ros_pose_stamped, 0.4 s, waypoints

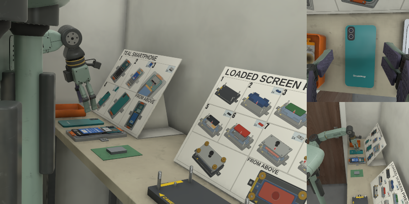R 737 -204 77, 23 -24 -94, -91 -41 -12, 84. Base. Camera -461 -249 333, 97 -16 -19, -15 -99 8
pose: {position: {x: 0.7375, y: -0.2044, z: 0.0766}, orientation: {x: 0.822, y: -0.544, z: 0.165, w: 0.036}}
gripper: {position: 0.0837}
base: {forward: 0.0000, left: 0.0000, turn_left: 0.000}

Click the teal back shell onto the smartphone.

pose: {position: {x: 0.7352, y: -0.1921, z: 0.0153}, orientation: {x: 0.836, y: -0.549, z: 0.002, w: -0.001}}
base: {forward: -0.0002, left: -0.0001, turn_left: 0.000}
